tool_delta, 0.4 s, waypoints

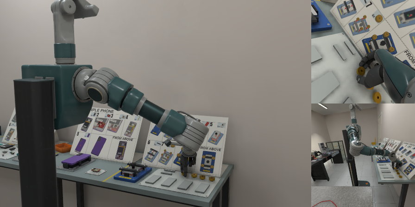R 138 545 1439, -1 100 -1, 1 1 100, 26, tips 15 26 124, 24 68 125, 6 67 125, -10 40 66, -21 39 59. Base. Camera 561, 0 14 99, 100 0 0

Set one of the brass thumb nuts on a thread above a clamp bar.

R500499499499499500481t500501500i499498500m500496500l500500499 B500500500
